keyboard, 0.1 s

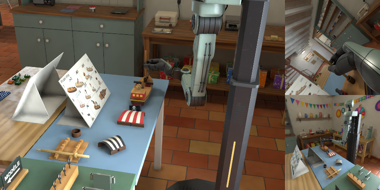R 35 780 1967, -100 0 -5, -5 -5 100, 3, tips 20 46 149, 27 69 150, 5 67 150, -13 49 79. Base. Camera 963, 1 45 89, 100 -1 0

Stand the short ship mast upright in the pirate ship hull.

> x3
